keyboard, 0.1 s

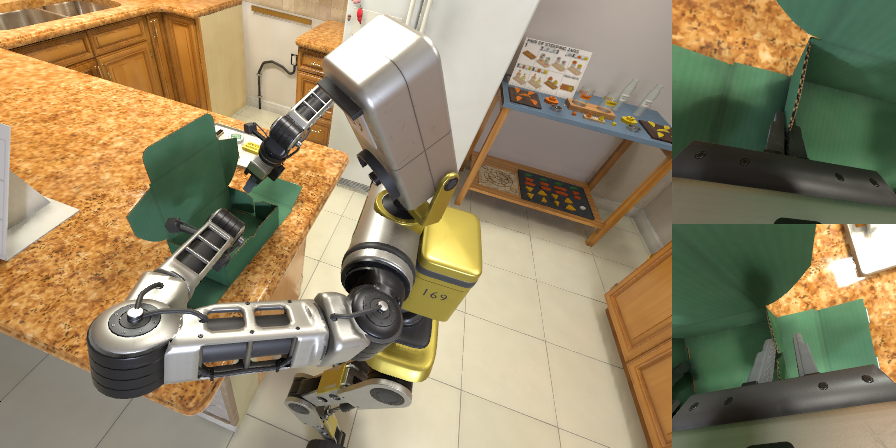R -153 578 718, -44 89 14, 37 3 93, 26. L -241 657 484, -43 88 18, 38 0 92, 3. Base. Camera 677, 9 69 71, 99 -13 0

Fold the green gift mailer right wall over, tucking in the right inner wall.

R> d9 f1 w18 k4 q1 l5 L> x2
